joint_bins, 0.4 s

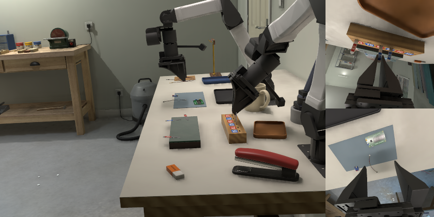R joints 0 28 72 83 89 3, 398 -296 916, -5 3 -100, 6 100 2, 75. L joints 69 -9 132 35 133 62, 241 66 867, 73 -3 -68, -1 100 -4, 11. Camera 392 1105 1184, 7 -96 -27, -100 -6 -7

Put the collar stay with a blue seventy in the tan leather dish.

128 128 128 128 128 128 255 128 128 127 128 128 128 0
